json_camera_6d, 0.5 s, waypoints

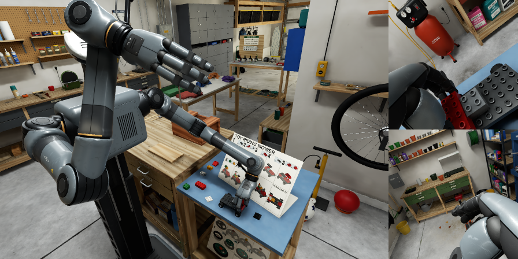R -6 -129 422, 78 30 55, 42 40 -81, 96, tips 17 -13 122, 29 106 123, 6 107 125, -18 107 121. L 240 373 1015, 8 88 47, 64 -41 66, 57, tips 17 -11 124, 27 -85 125, 6 -85 125, -14 -43 57. Base. Camera 1687, -7 -89 -46
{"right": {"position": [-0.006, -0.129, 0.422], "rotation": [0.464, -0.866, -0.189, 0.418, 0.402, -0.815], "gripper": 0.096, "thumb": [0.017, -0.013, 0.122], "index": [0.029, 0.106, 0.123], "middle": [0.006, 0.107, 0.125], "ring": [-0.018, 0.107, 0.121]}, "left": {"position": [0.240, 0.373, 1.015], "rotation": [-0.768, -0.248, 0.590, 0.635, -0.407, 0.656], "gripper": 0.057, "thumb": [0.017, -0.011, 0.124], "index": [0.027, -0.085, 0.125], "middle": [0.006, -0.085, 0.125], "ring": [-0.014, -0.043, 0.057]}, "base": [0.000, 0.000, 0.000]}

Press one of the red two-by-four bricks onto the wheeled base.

{"right": {"position": [-0.010, -0.129, 0.423], "rotation": [0.461, -0.867, -0.189, 0.418, 0.400, -0.815], "gripper": 0.096, "thumb": [0.017, -0.013, 0.122], "index": [0.029, 0.106, 0.124], "middle": [0.006, 0.107, 0.125], "ring": [-0.018, 0.107, 0.121]}, "left": {"position": [0.240, 0.388, 1.024], "rotation": [-0.768, -0.250, 0.589, 0.635, -0.408, 0.656], "gripper": 0.042, "thumb": [0.021, -0.053, 0.112], "index": [0.025, -0.062, 0.122], "middle": [0.006, -0.063, 0.120], "ring": [-0.014, -0.043, 0.057]}, "base": [0.000, 0.000, 0.000]}
